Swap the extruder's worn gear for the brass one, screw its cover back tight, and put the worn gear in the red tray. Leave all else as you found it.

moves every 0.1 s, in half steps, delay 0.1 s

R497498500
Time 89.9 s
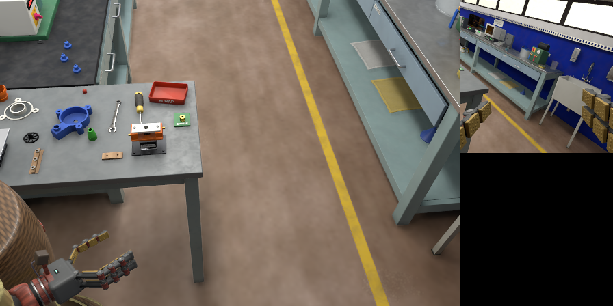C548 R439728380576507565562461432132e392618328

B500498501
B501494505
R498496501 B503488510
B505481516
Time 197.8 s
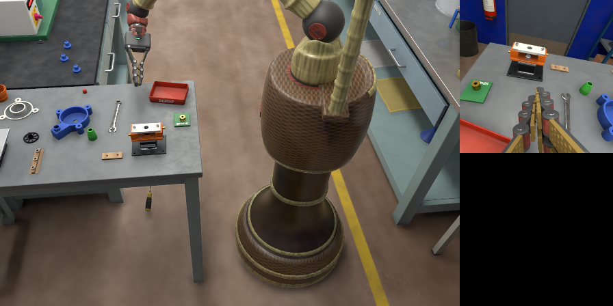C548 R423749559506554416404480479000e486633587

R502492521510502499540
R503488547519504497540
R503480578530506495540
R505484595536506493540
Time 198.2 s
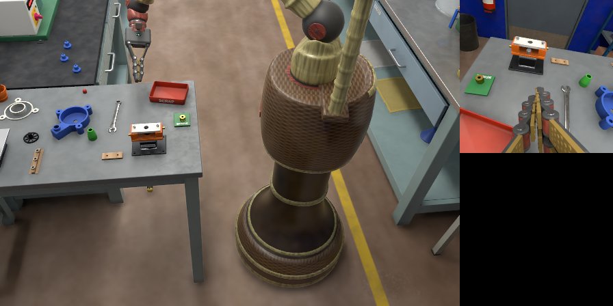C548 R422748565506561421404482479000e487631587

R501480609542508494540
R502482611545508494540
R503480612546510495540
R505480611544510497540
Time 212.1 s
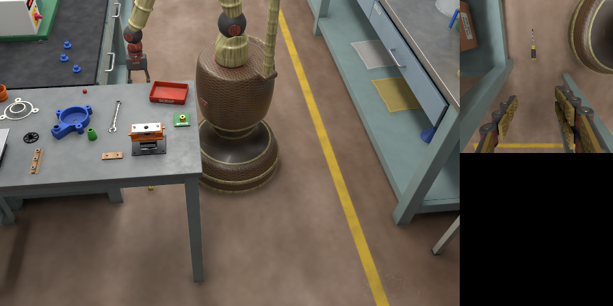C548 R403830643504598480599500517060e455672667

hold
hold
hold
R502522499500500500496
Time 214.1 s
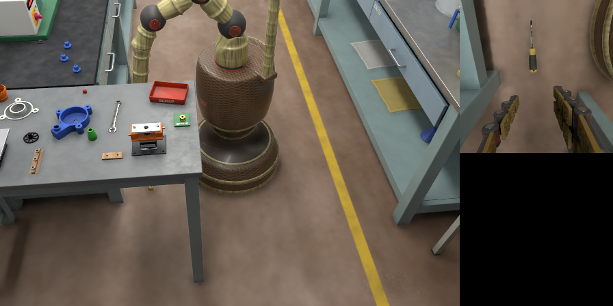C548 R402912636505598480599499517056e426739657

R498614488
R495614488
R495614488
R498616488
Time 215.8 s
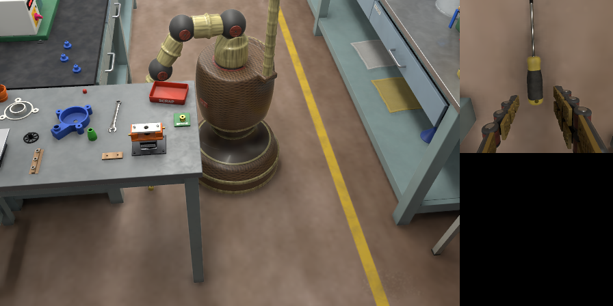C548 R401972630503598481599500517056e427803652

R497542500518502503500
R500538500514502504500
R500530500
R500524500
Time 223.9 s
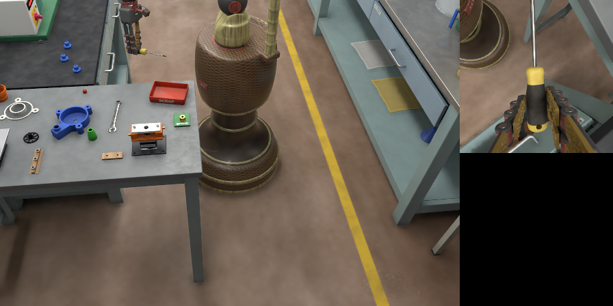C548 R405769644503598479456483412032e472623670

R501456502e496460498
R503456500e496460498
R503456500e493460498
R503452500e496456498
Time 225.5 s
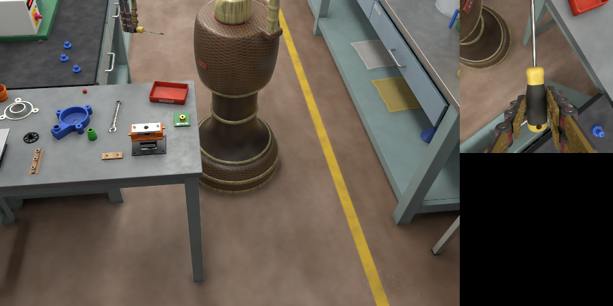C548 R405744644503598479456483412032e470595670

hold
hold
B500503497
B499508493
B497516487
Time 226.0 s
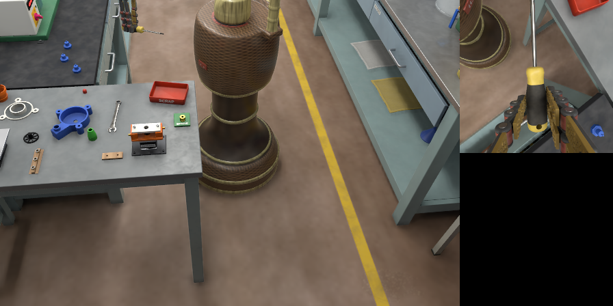C548 R405743644503598479456483412032e471595670

B496523481
B496530474
B496536468
B495543463
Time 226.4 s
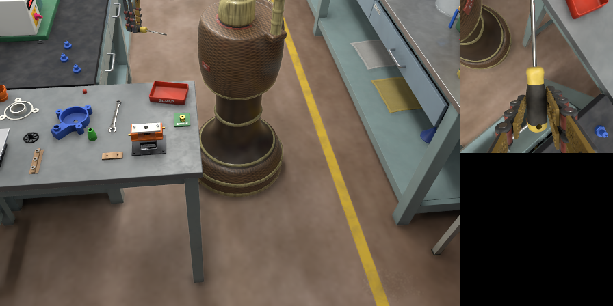C548 R409743644502598479452483414032e477595666

B494548459
B493553455
B493558451
B493562447
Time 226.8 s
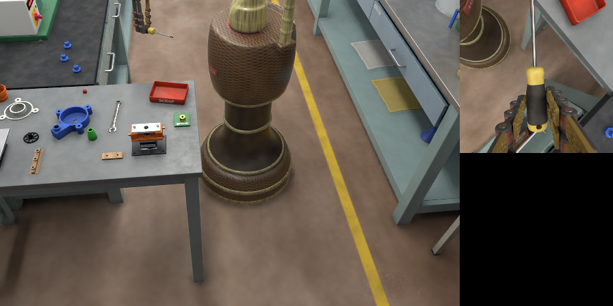C548 R419743643500598479443483420032e488595658

B493565444
B493567442
B492569441
B492570441
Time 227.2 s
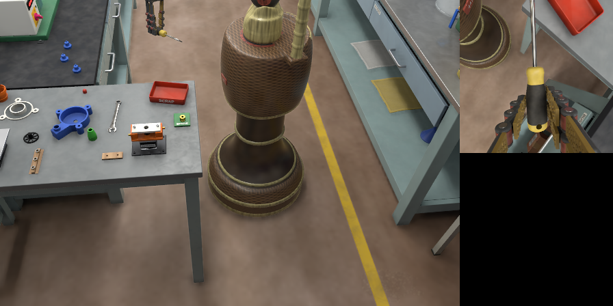C548 R432743639497598479431483430032e503595643

B492571440
B493570440
R502496499 B493569441
B493566444
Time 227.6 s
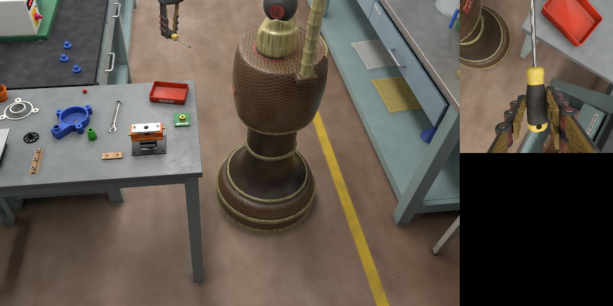C548 R446743633493598480420483442032e516595626

B493563446
B493560449
B493556452
B494551457
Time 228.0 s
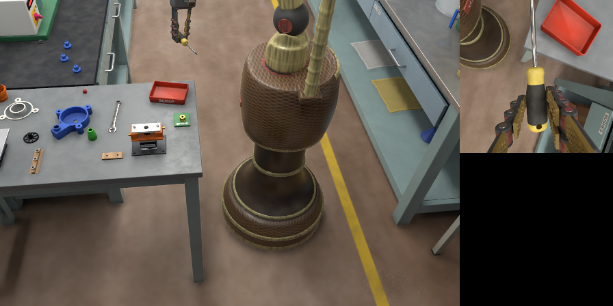C548 R457743625490598482413483455032e526595607

B495545461
B495540466
B495533471
B496527477
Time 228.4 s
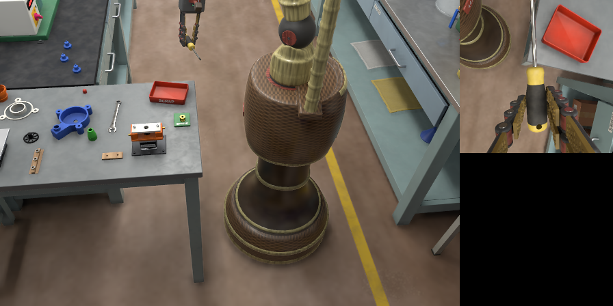C548 R465743619488598483408483465032e531595593

B497520483
B498513490
hold
hold
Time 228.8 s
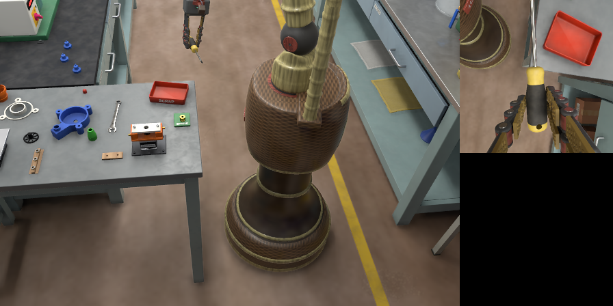C548 R468743615487598484406483470032e533595586

hold
hold
hold
hold
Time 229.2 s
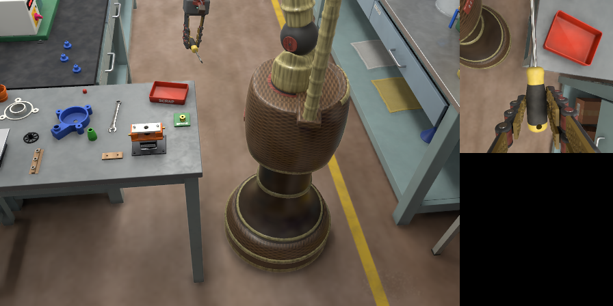C548 R468743616488598483406483470032e533595586

R487500482
R469504466501502502500
R449508446504504505500
R437508435505504506500
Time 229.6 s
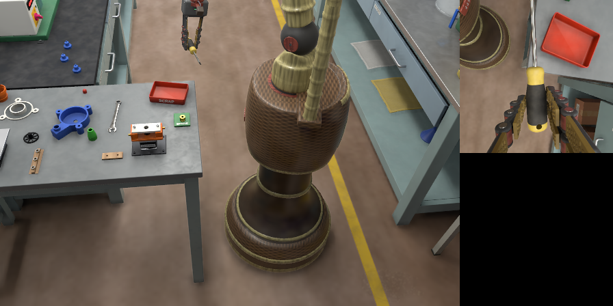C548 R466744612488598484406483470032e531595585

R430510426505504506500
R426510421502506506500
R426510421502506506500
R426510421504506507500
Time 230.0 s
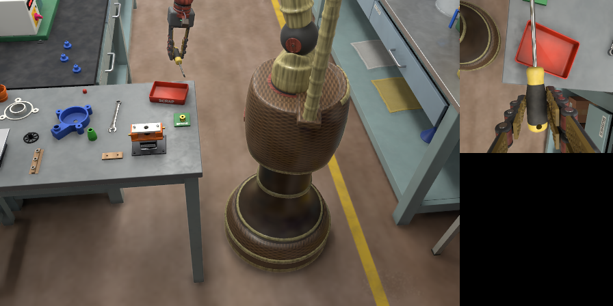C548 R452747599484598489406482472032e524597580

R424510423504504507500
R426512421504504507500
R424510423502506509500
R424512423502506509500
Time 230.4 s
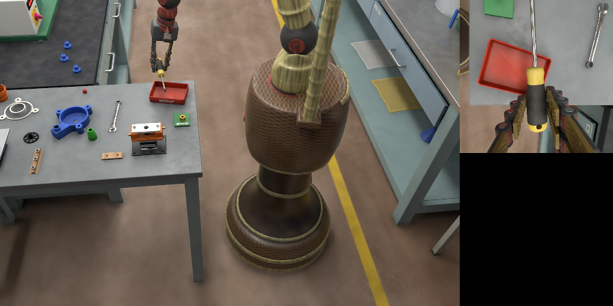C548 R437750583481598493405480475032e516599574

R426516424504506507500
R428526427502504506500
R441540440502504506500
R458550457502504506500
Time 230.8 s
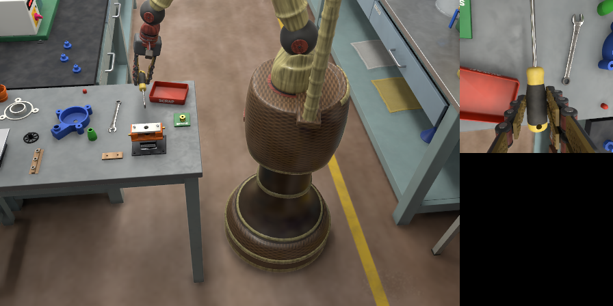C548 R422755568477597497405477478032e505604567

R478548477
R491536492500502506500
R501518502
R505506503
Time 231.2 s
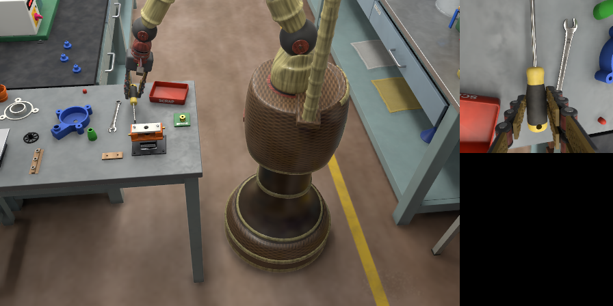C548 R416765562474597499406475479032e496611563

R503496503500500500500
R501496502
hold
hold
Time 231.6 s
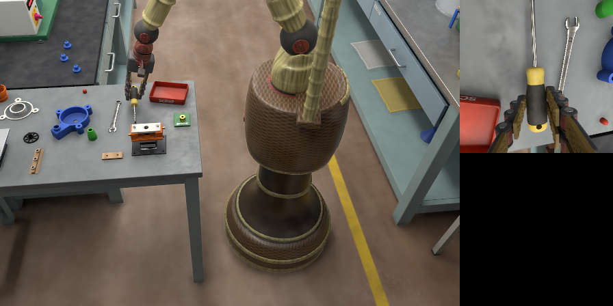C548 R416766562474596499406474480032e496611563

hold
hold
R504494505
hold
hold
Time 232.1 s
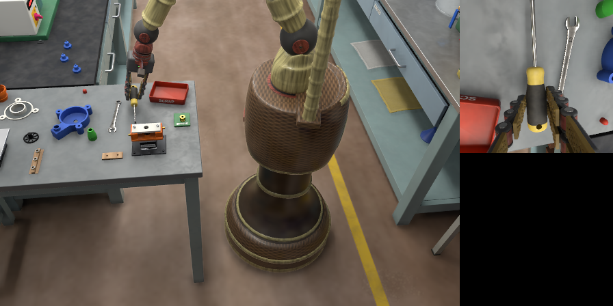C548 R416766562474596499406474479032e496611563

hold
R503506503
R503516503
R502528506
R502532506
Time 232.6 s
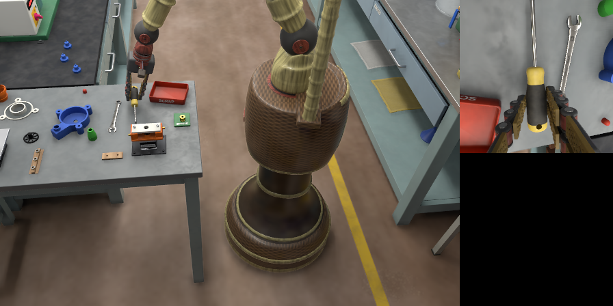C548 R417768562474597499406474479032e495612563

R502528506
R504518505
R501506502
R503502500
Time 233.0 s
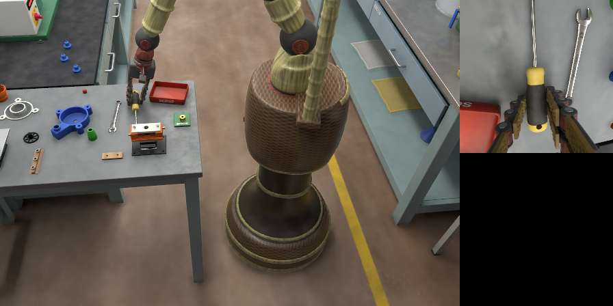C548 R417774563474597499406474480032e491616564

R503500500
hold
hold
R501500502500500500511
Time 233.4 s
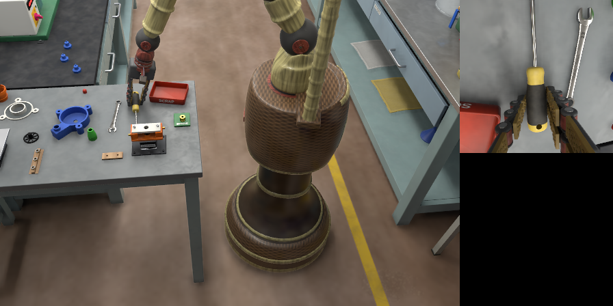C548 R417774563474596499406474479032e490616564

R503498500
hold
hold
hold
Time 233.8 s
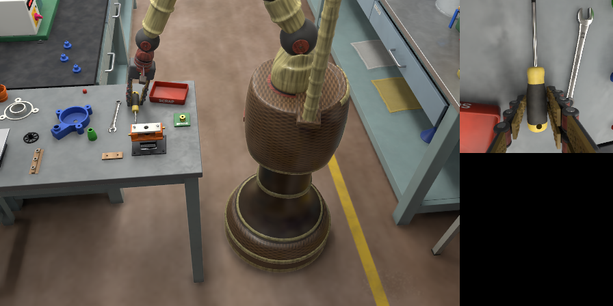C548 R417774563474596500406474479037e490616564

hold
hold
hold
R505486503
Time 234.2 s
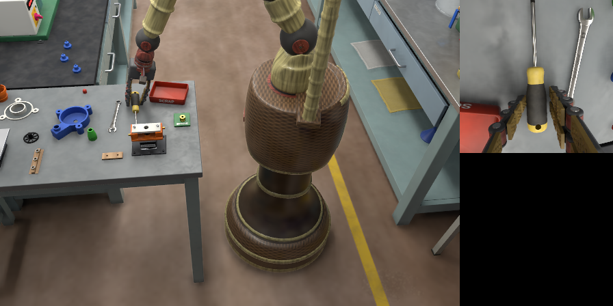C548 R417775563474596500406474479042e490616564

R510474502
R511458501
R514446498499500498500
R511422491499502496500
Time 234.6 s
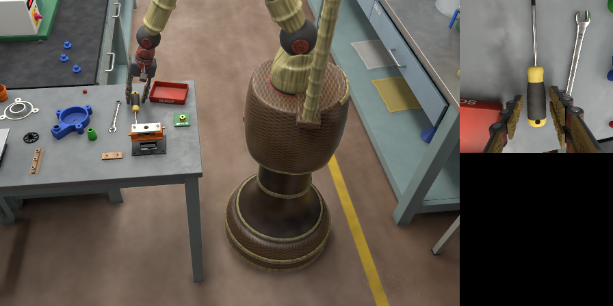C548 R418771563474596500406474479043e494613564

R507404484499502493500
R509394474499502490500
R516400463500502487474
R528422443500504487500
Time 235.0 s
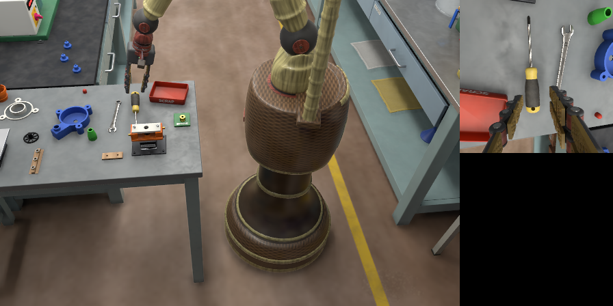C548 R419754560477597499404478481043e505605562

R539450425500504487500
R551476412500504487500
R553490408498502488500
R555496407498502488500
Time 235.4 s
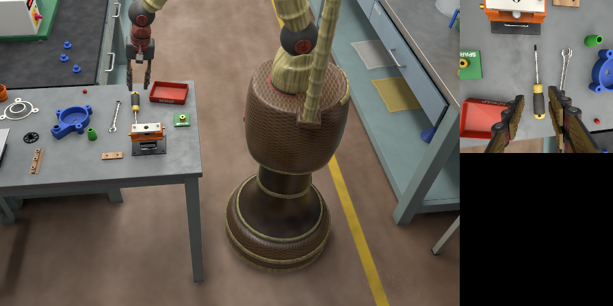C548 R426743546486599501402486483036e513600556

R556498408498502488500
R558498407498504488500
R556502408497504490500
R553510414497502490500
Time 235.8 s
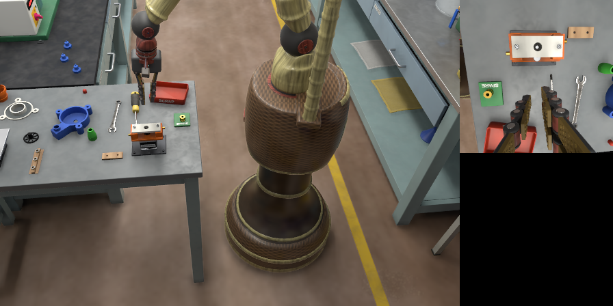C548 R437742528493600501401493485017e516599549

R546520424497502490500
R531530450498502491500
R515532477
R505522496
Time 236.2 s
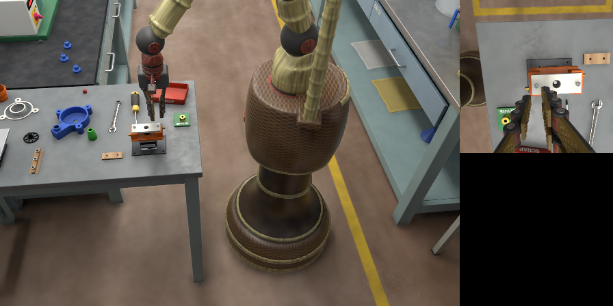C548 R446746513499600501401499487017e516601543

hold
hold
hold
hold
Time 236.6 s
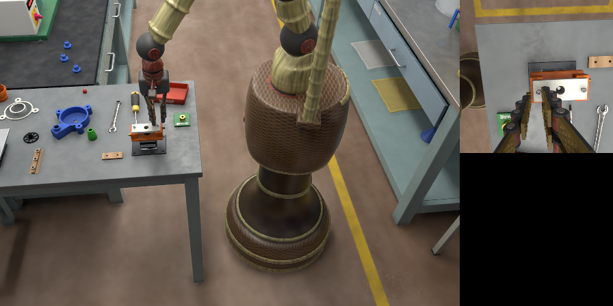C548 R446749512500600500401500487017e514602542

hold
hold
R500498503
hold
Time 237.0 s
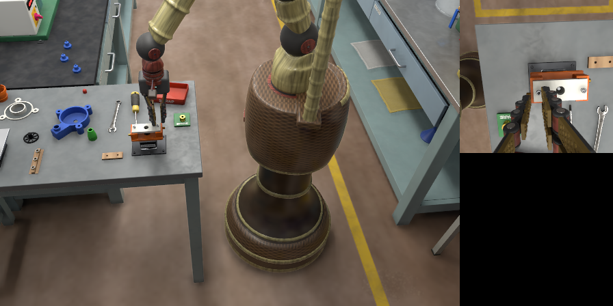C548 R446749512500600500401500487017e514602542

hold
hold
R500502500
R499510498499500498500
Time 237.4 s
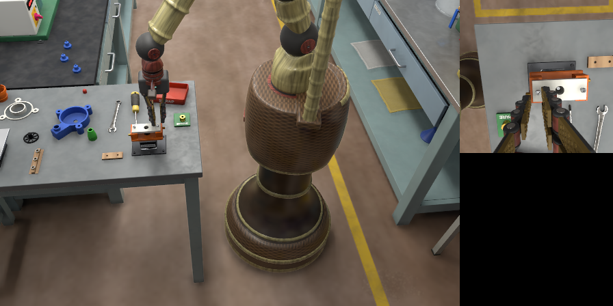C548 R446749512500600500401500487017e514602542

R499514498
R499512498
R500506500
hold
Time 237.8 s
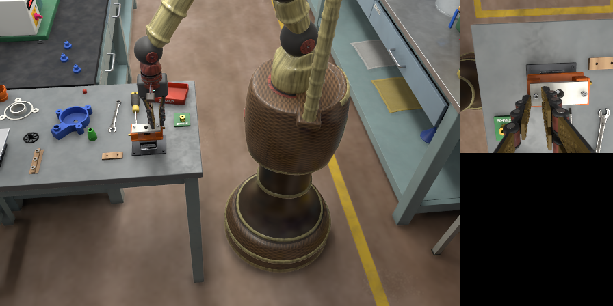C548 R445752511500600500401500487017e511604541

hold
hold
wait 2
R503498503
R503500503501498502483
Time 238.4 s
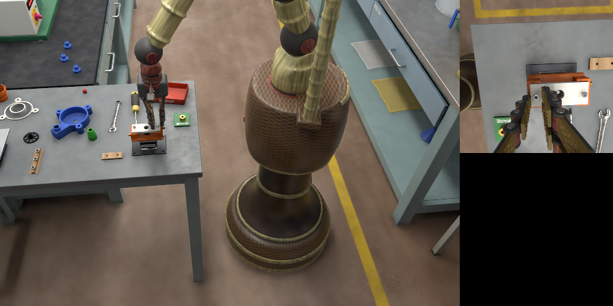C548 R445753511500600500401500487017e511604541

R503500503
hold
hold
hold
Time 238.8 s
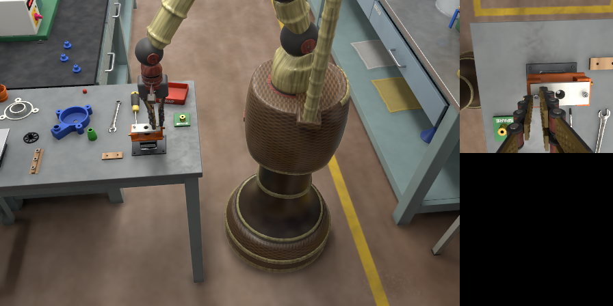C548 R445753512500600500401500486009e511604540

hold
hold
hold
hold
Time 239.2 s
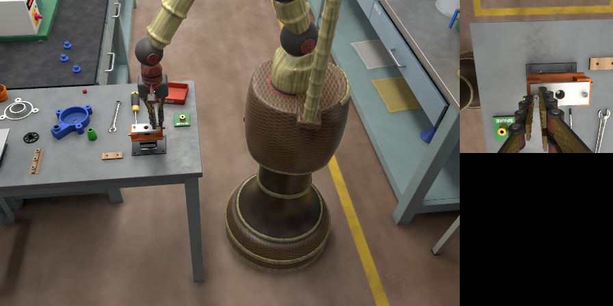C548 R445753512500600500401500486007e511604540

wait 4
R504496502
hold
hold
hold
R503494503
R503492503
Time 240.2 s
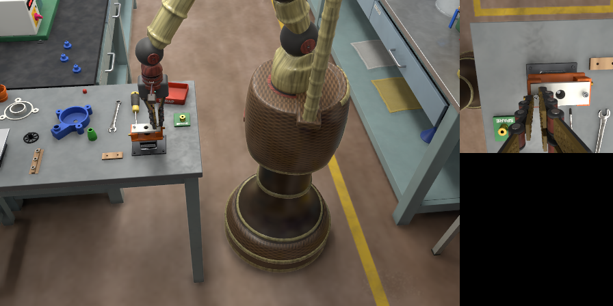C548 R445753512500600500401500486007e511604540

R503488503
R503488503
R501490502
hold
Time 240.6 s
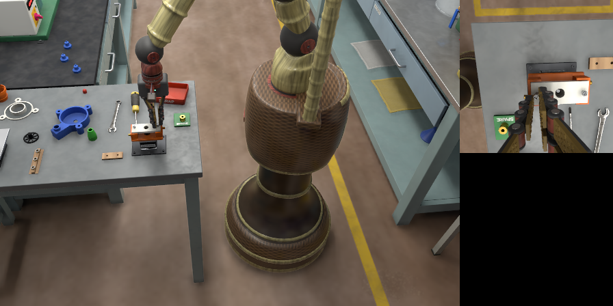C548 R445752512500600500401500486007e512603541

hold
hold
R504484502
R501470502498494501500
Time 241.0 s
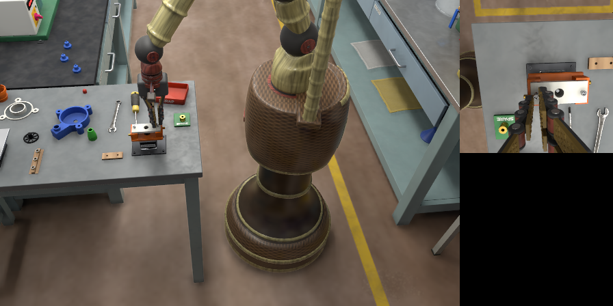C548 R445751512500600500401500486007e512603541

R485464494500464500500
R467470486502430499500
R448482476503402500500
R439492471501390502500
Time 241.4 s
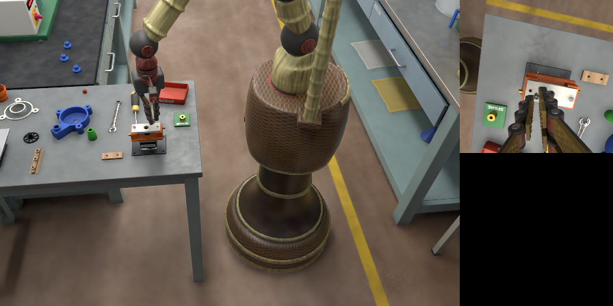C548 R441746510500600500410500456007e513603541

R437496469501386502500
R437494469501384502500
R439494468501384502500
R440494467501384502500
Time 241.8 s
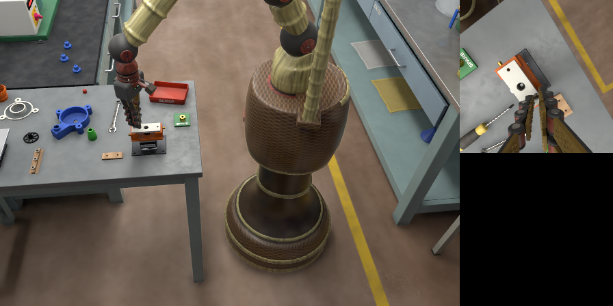C548 R428746503501600500468500405007e505608538

R443496467501384502500
R444496468501384502500
R450506472500384503500
R458518475500384503500
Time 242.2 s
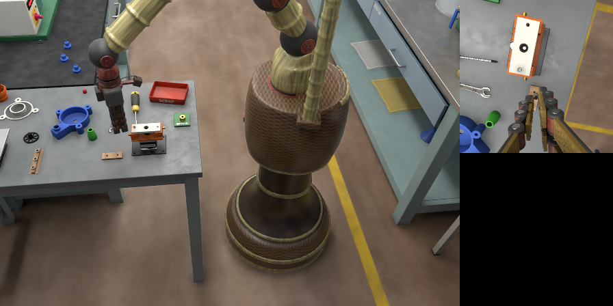C548 R416746496501600500546500411007e497615533

R475544482501384502500
R488564489503384503500
R499584496501388504500
R504588499500396503500
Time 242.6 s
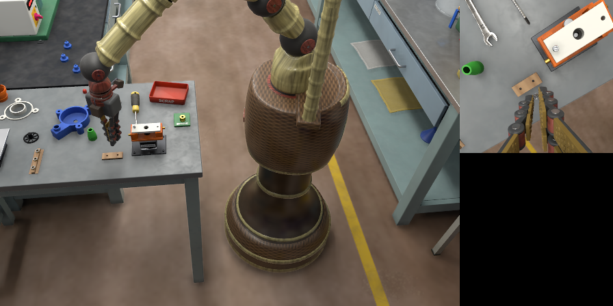C548 R411756492501600501596500471007e490623529

R507572502501430502500
R504552502500466500500
R501522502498490501500
hold
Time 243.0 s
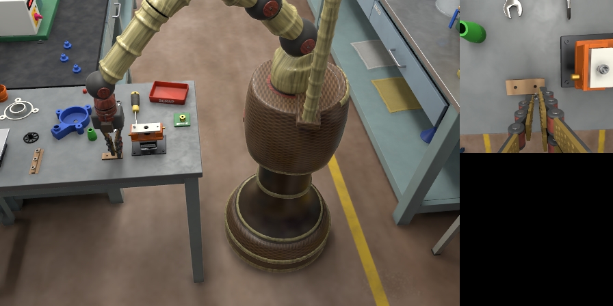C548 R411770492500600500599500512007e485630527

hold
hold
hold
R501500504
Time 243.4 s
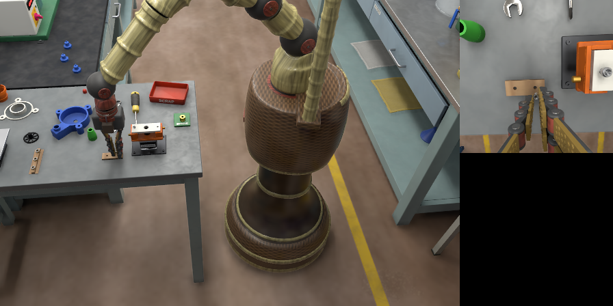C548 R411770492500600500599500513007e485630527

R501504510
R500506513
R500504513
R502500509
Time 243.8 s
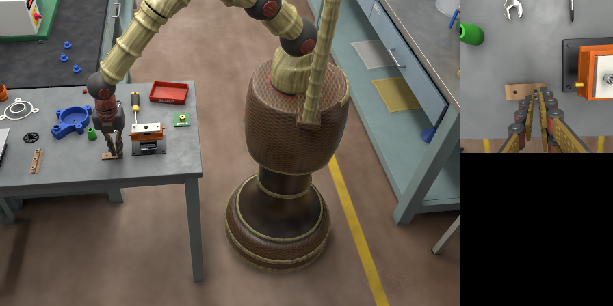C548 R411772494500600500599500513007e484631527

hold
hold
hold
hold
R500498500
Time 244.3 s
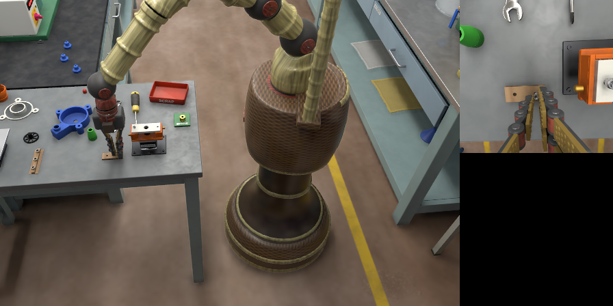C548 R411772494500600500599500513007e484631528

R500500500
R501502502
R501502502
R504502502
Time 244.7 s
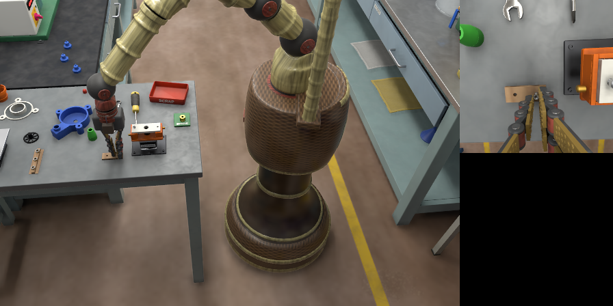C548 R411773494500600500599500512007e483631527

hold
hold
R501494502
hold
R501496502
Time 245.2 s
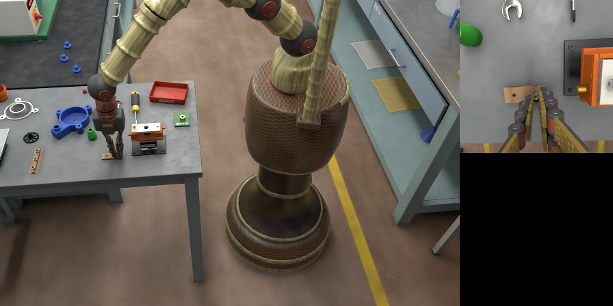C548 R411774494500600500599500513007e483632527

R501498502
R501500502
R503502503
hold
R503498503501500502510
